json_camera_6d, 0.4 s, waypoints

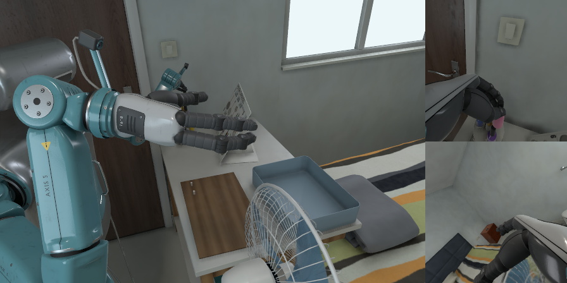R 12 -41 398, 85 -14 51, 51 46 -73, 96, tips 15 -12 123, 21 106 124, 4 106 125. L -147 -268 1472, 53 25 81, 76 29 -59, 9, tips 15 -36 124, 24 -60 125, 6 -59 125. Base. Camera 805, -5 -86 -50
{"right": {"position": [0.012, -0.041, 0.398], "rotation": [0.134, -0.878, -0.460, 0.509, 0.459, -0.728], "gripper": 0.096, "thumb": [0.015, -0.012, 0.123], "index": [0.021, 0.106, 0.124], "middle": [0.004, 0.106, 0.125]}, "left": {"position": [-0.147, -0.268, 1.472], "rotation": [0.382, -0.923, 0.038, 0.757, 0.290, -0.585], "gripper": 0.009, "thumb": [0.015, -0.036, 0.124], "index": [0.024, -0.060, 0.125], "middle": [0.006, -0.059, 0.125]}, "base": [0.000, 0.000, 0.000]}

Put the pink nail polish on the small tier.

{"right": {"position": [0.012, -0.041, 0.398], "rotation": [0.134, -0.878, -0.460, 0.508, 0.459, -0.728], "gripper": 0.096, "thumb": [0.015, -0.012, 0.123], "index": [0.021, 0.106, 0.124], "middle": [0.004, 0.106, 0.125]}, "left": {"position": [-0.167, -0.280, 1.530], "rotation": [0.360, -0.932, 0.045, 0.785, 0.277, -0.553], "gripper": 0.000, "thumb": [0.016, -0.048, 0.120], "index": [0.023, -0.054, 0.123], "middle": [0.006, -0.053, 0.123]}, "base": [0.000, 0.000, 0.000]}
